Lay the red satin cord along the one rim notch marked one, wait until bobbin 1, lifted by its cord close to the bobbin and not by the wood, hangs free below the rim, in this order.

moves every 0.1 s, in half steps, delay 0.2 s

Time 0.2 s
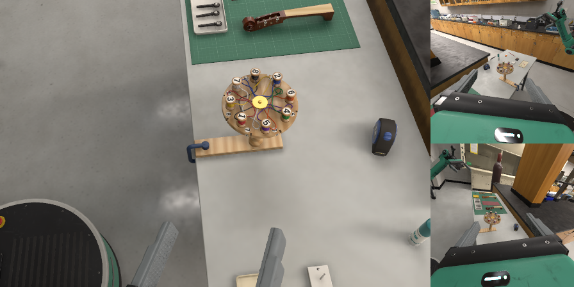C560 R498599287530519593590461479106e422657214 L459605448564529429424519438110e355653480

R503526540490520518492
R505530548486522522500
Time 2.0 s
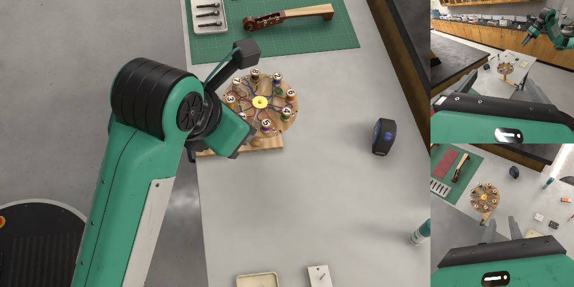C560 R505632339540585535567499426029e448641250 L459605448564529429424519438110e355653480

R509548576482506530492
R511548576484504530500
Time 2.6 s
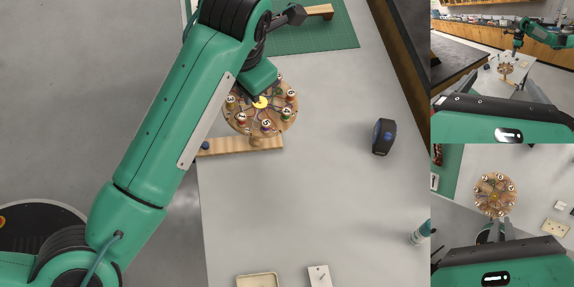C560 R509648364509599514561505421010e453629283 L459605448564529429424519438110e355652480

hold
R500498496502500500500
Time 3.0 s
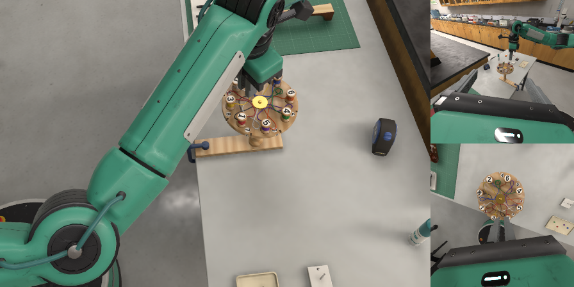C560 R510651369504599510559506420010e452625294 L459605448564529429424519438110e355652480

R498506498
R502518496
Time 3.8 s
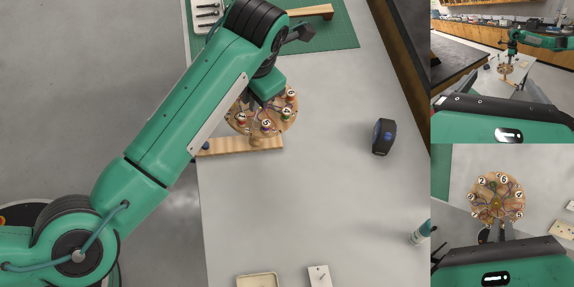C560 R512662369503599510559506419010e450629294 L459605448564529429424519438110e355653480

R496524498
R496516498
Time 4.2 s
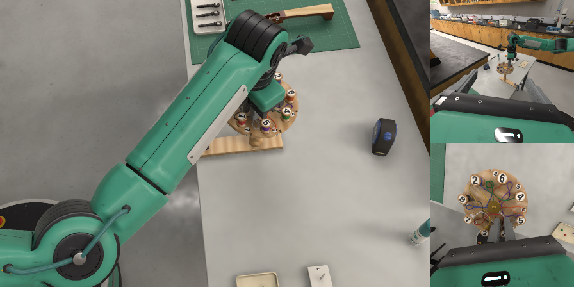C560 R512669368503599510559506419010e450633294 L459605448564529429424519438110e355653480

hold
hold
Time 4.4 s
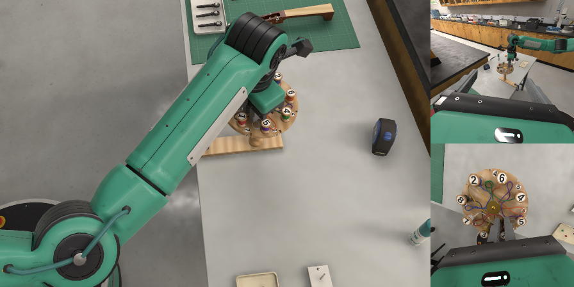C560 R512670368503599510559506419010e449633294 L459605448564529429424519438110e355653480

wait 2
R494496496
R494494496
hold
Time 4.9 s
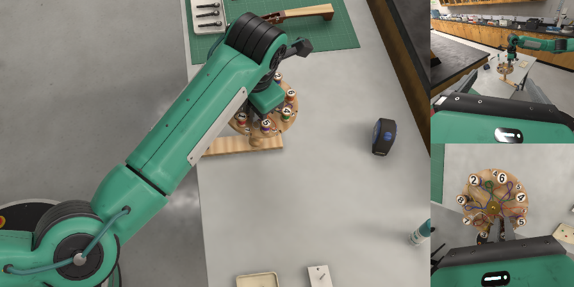C560 R512670368503599510559506419010e449633294 L459605448564529429424519438110e355653480

hold
hold
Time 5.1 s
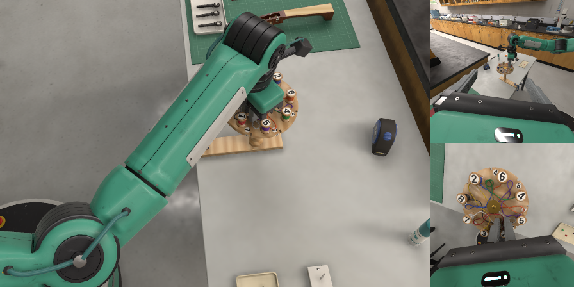C560 R512669368503599510559506419010e449634293 L459605448564529429424519438110e355653480

R498500498502500500503
R498502498502500500503
R498502496500500500495
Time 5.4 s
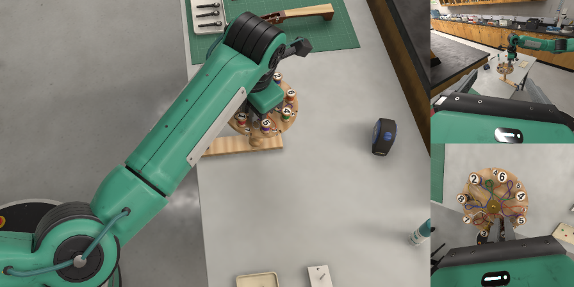C560 R512670368503599510559506419010e449633293 L459605448564529429424519438110e355653480

hold
hold
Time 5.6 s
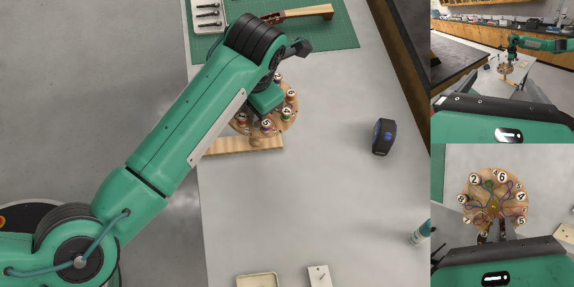C560 R512670368503599511559507419013e449634293 L459605448564529429424519438110e355653480

R498498498500500500494
hold
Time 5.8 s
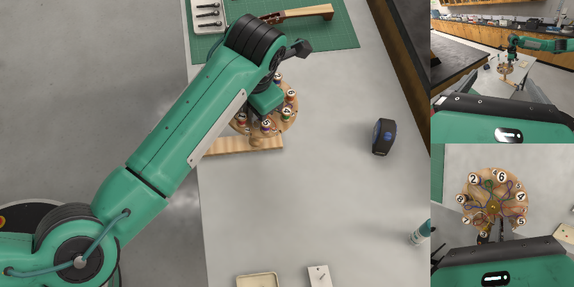C560 R512670368503599511559507419006e449634293 L459605448564529429424519438110e355653480

hold
R496492498
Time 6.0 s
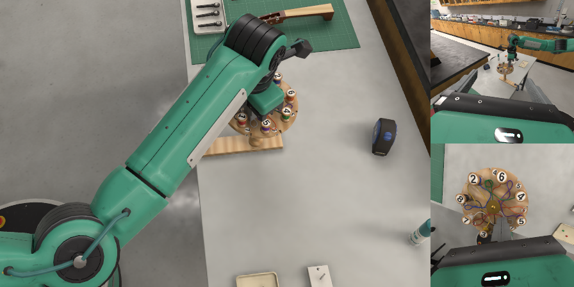C560 R512670368503599510559507419000e449634293 L459605448564529429424519438110e355653480

R496484498502500496500
R498480498508502488500
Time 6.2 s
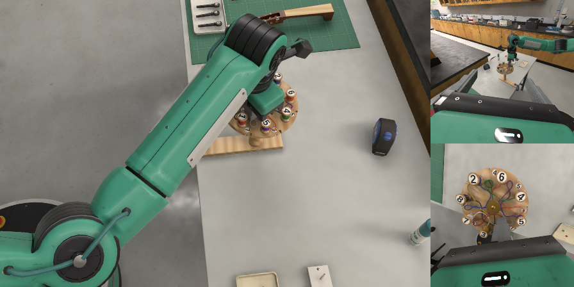C560 R512670368503599510559507419000e449634294 L459605448564529429424519438110e355653480

R498478496514502480500
R498476496518500474500
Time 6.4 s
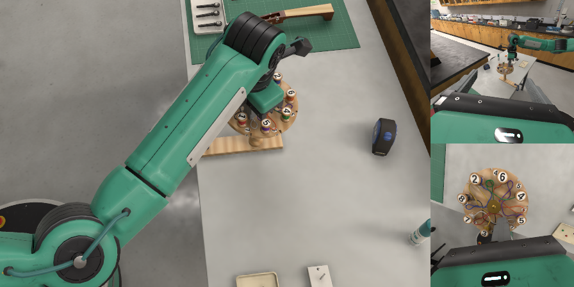C560 R512669368504599511559506420000e450634293 L459605448564529429424519438110e355653480

R498476498520500472500
R496480498518500474500
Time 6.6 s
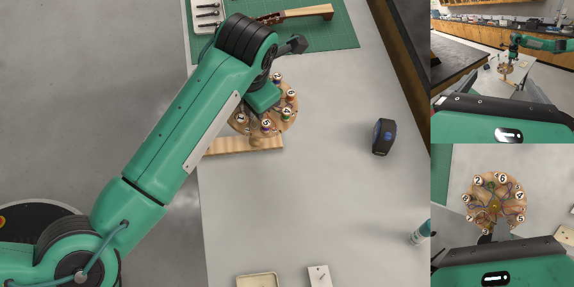C560 R512667368511598516559506419000e450637288 L459605448564529429424519438110e355653480

R496484498514500480500
R496490498508498490500
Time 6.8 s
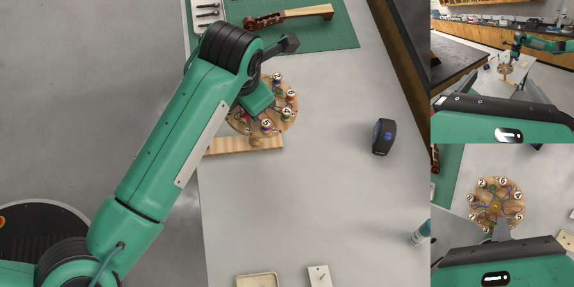C560 R512664368522595524559506420000e449641282 L459605448564529429424519438110e355653480

hold
R498498498500500500500
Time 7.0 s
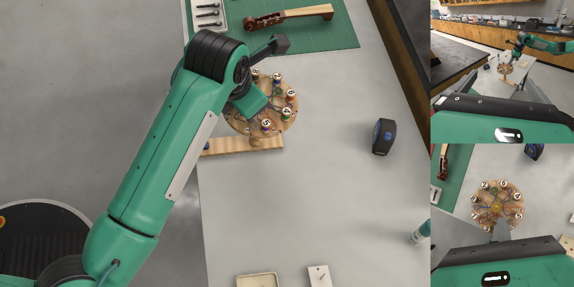C560 R512662368529591529560506420000e449644277 L458605448564529429424519438110e355653480

hold
hold
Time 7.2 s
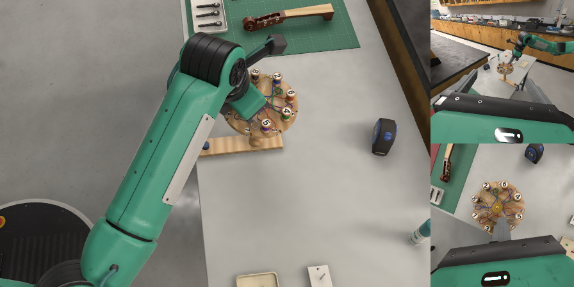C560 R512662368530590530561506421000e448644277 L459605448564529429424519438110e355653480

R498498498
hold
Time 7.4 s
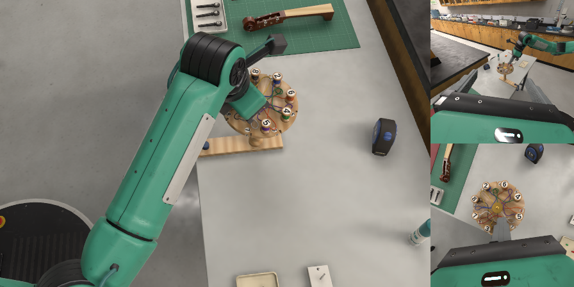C560 R512662368530591530560506421000e449644277 L459605448564529429424519438110e355653480

hold
hold
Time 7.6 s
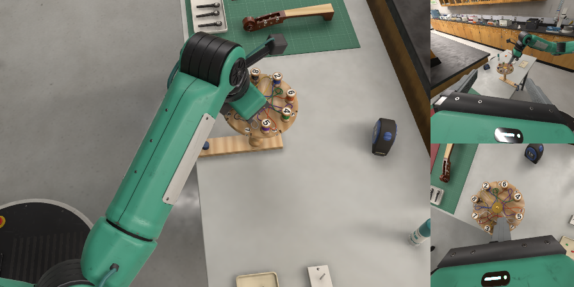C560 R512662368530591530560506421000e448644277 L459605448564529429424519438110e355653480

hold
hold
hold
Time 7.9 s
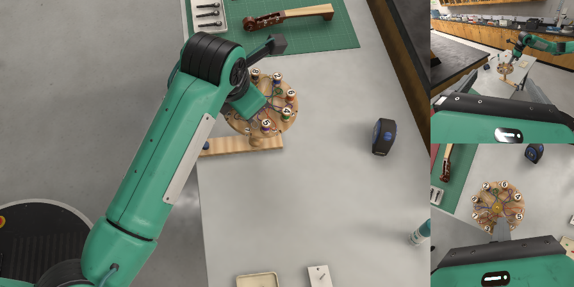C560 R512662368530591530560506421000e448644277 L459605448564529429424519438110e355653480

hold
hold
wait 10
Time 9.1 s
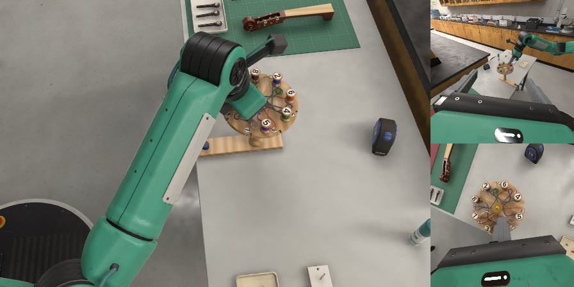C560 R512662368530591530560506421000e449644277 L459605448564529429424519438110e355653480

hold
hold
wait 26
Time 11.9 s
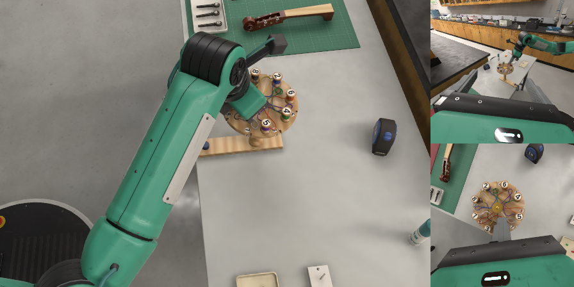C560 R512662368530591530560506421000e449644277 L459605448564529429424519438110e355653480

hold
hold
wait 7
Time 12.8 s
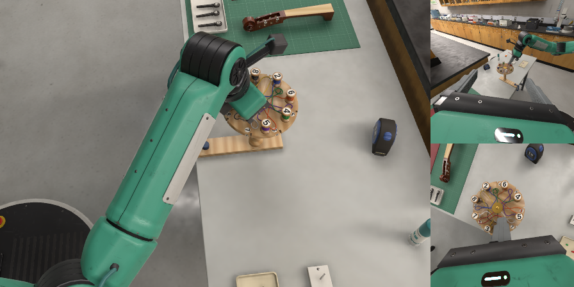C560 R512662368530591530560506421000e449644277 L459605448564529429424519438110e355653480

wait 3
R498482498500506498500e500498510
R498466498500514496500
R494448506500522496500
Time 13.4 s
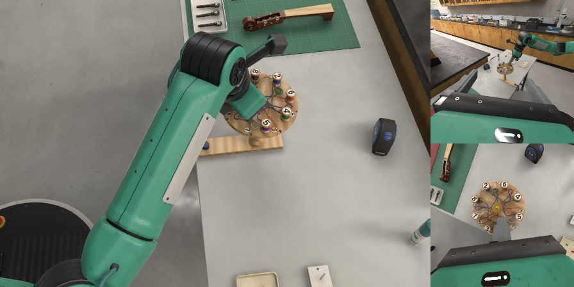C560 R512662368530591530560506420000e449644277 L459605448564529429424519438110e355653480

R486434516498530496500
R478432530498534494500e511456542
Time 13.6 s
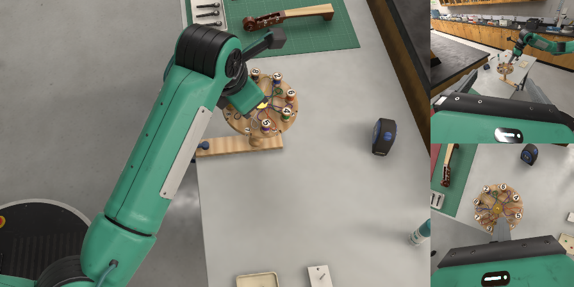C560 R512657368534590528555505416000e449643278 L459605448564529429424519438110e355653480

R469440541498536494500e515436538
R461450547498536494500e515426538
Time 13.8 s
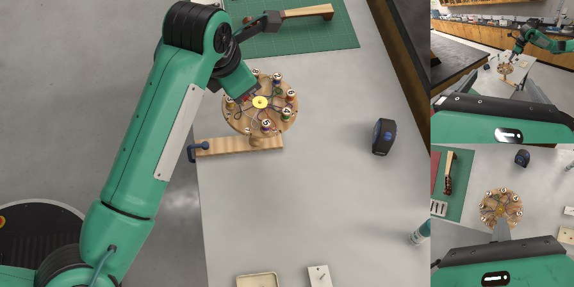C560 R510650371538590523544504410000e450640281 L459605448564529429424519438110e355653480

R453460543498536494500e509432540
R441484535498536494500e503448534
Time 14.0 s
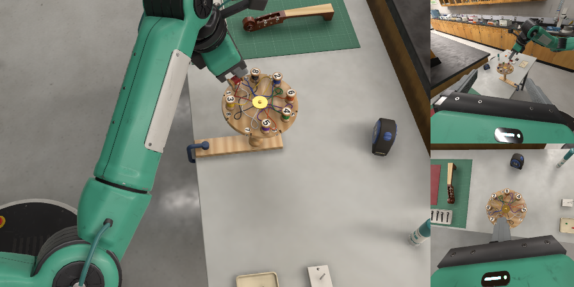C560 R506644376543589516531503405000e451633285 L459605448564529429424519438110e355653480

R434508527500536494500e501460530
R434530521500534494500e500466526
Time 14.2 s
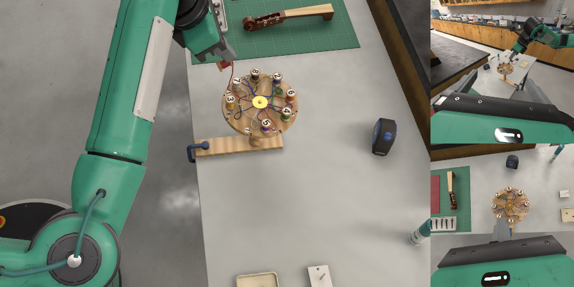C560 R501641381547588510518501402000e453626289 L459605448564529429424519438110e355653480

R436542517498534496500e497464530
R442552513498532496500e495470534
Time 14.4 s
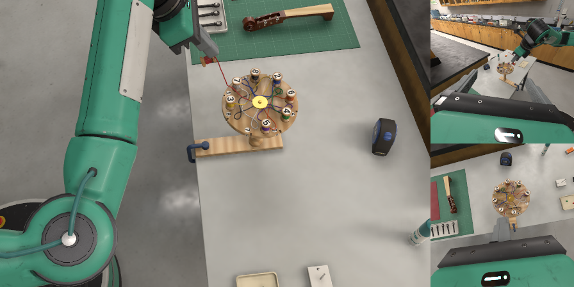C560 R493643384550586503504501400000e453621292 L459605448564529429424519438110e355652480

R450556511500530496500e493480534
R462556507500526496500e489502536
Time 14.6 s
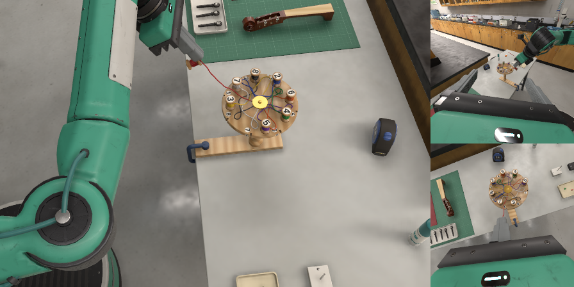C560 R487648386552586496491500400000e453617295 L459605448564529429424519438110e355652480

R470552503500520498500e490518530
R478540504500514500500e490518526
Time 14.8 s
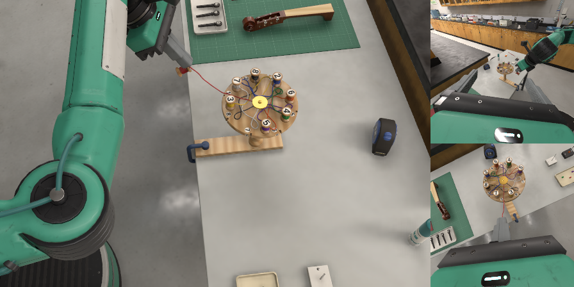C560 R482655387553584490481501402000e452615298 L459605448564529429424519438110e355652480

R486526500500510500500e494504516
R490510500e496500510
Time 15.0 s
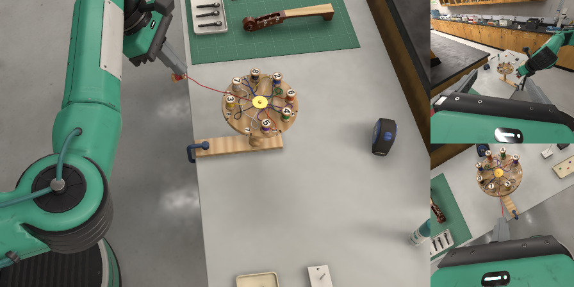C560 R479661388552584486474501403000e451617301 L459605448564529429424519438110e355652480

Re498502506
hold
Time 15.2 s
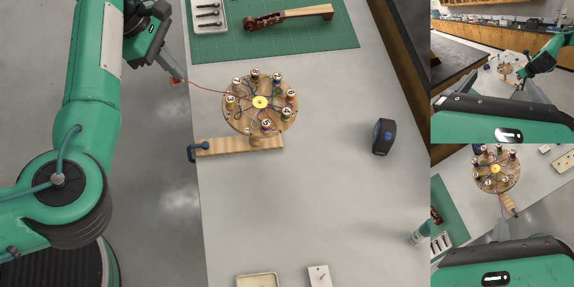C560 R478663388552584484471500404000e450617303 L459605448564529429424519438110e355652480

hold
hold
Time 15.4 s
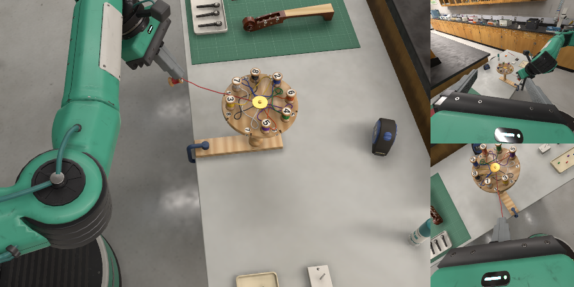C560 R478663388552584485471500404000e450617303 L458605448564529429424519438110e355652480

hold
hold
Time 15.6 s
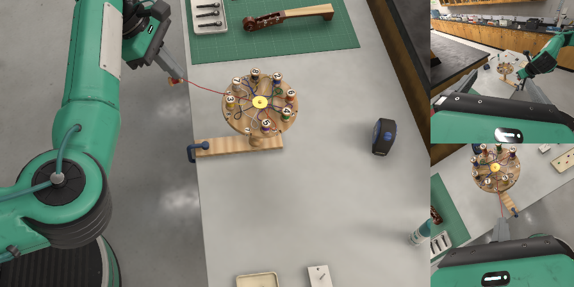C560 R478663388552584485471500404000e450617303 L459605448564529429424519438110e355652480

hold
hold
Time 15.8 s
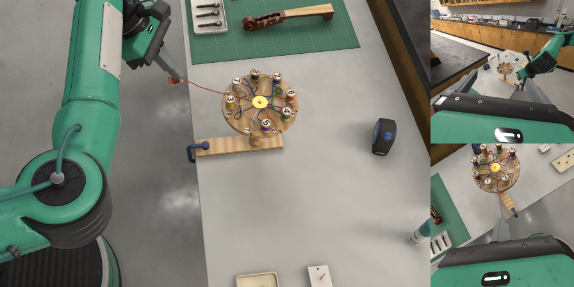C560 R478663388552584485471500404000e450617303 L459605448564529429424519438110e355652480

hold
hold
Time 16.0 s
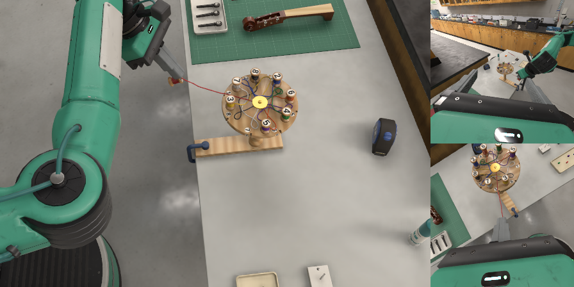C560 R478663388552584485471500404000e450617303 L459605448564529429424519438110e355652480

hold
hold
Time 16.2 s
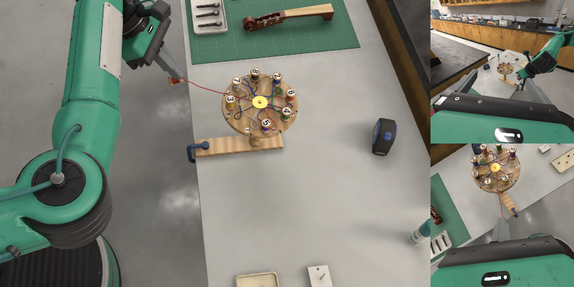C560 R478663388552584485471500404000e450617303 L459605448564529429424519438110e355652480

hold
hold
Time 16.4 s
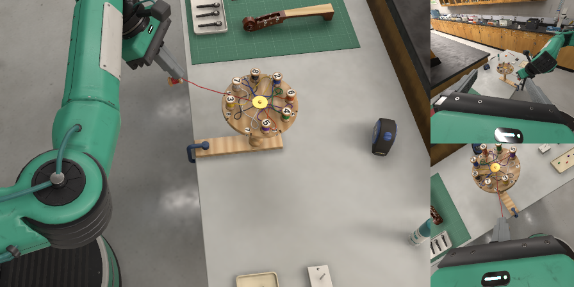C560 R478663388552584485471500404000e450617303 L459605448564529429424519438110e355652480

hold
hold
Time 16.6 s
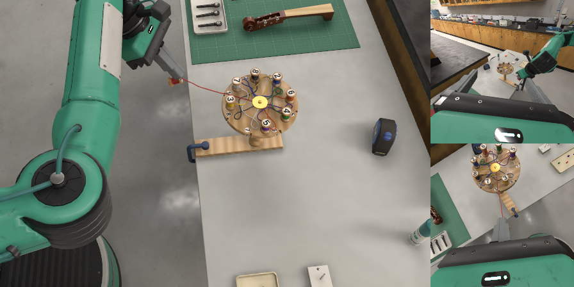C560 R478663388552584485471500404000e450617303 L459605448564529429424519438110e355652480

hold
hold
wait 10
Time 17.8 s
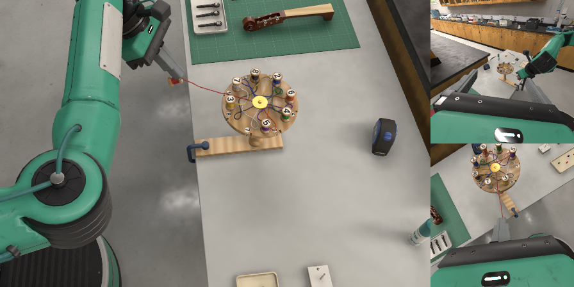C560 R478663388552584485471500404000e450617303 L459605448564529429424519438110e355653480

hold
hold
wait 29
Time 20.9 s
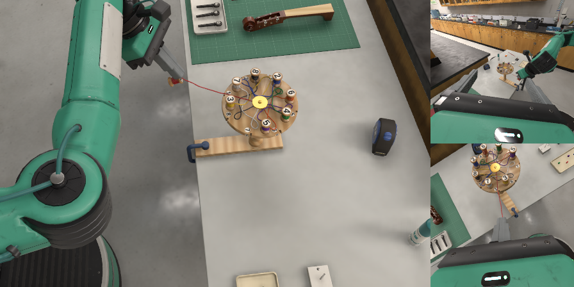C560 R478663388552584485471500404000e450617303 L459605448564529429424519438110e355652480

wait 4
R496504498
R494512498
R492522498
R492530498500500498500
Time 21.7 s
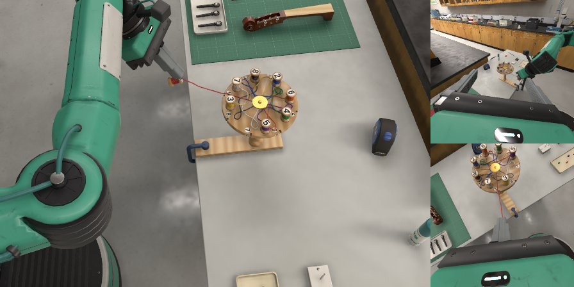C560 R478664388552584485471500404000e450618303 L459605448564529429424519438110e355652480

R494536498
R498538498500498496500
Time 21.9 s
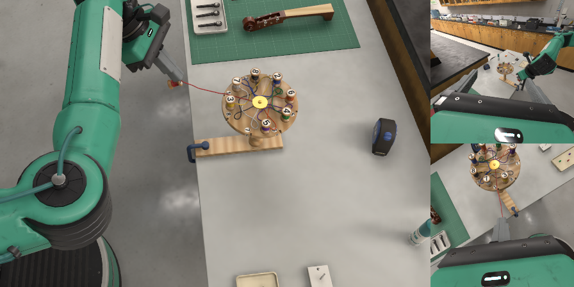C560 R477666388552584485471501404000e450619303 L459605448564529429424519438110e355652480

R504538496500500494500
R508540494498500494500
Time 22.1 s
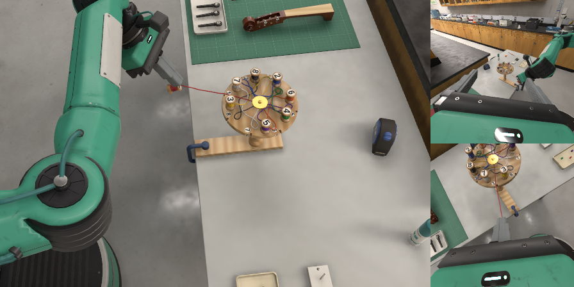C560 R477671388553584484471501404000e449621303 L459605448564529429424519438110e355652480

R514542494498500494500
R518546492498500492500
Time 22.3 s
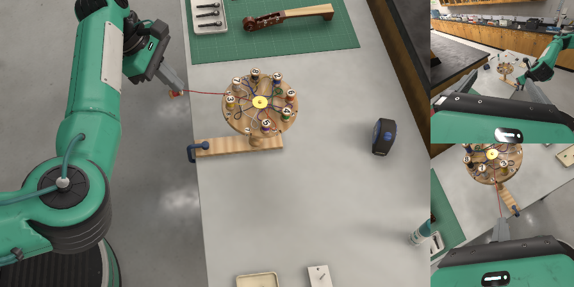C560 R477675388554582485471501404000e449623303 L459605448564529429424519438110e355652480

R528548486498500490500
R536548485496500490500
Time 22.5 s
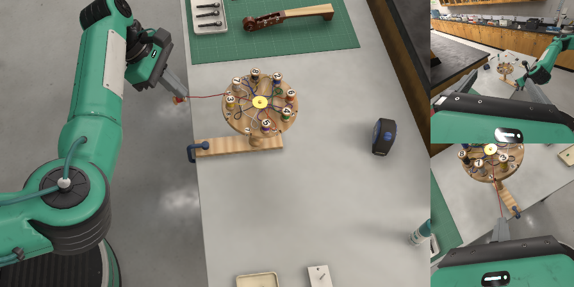C560 R479680388556581484471501404000e448625304 L459605448564529429424519438110e355652480

R544540483496500490500
R546532483498500492500
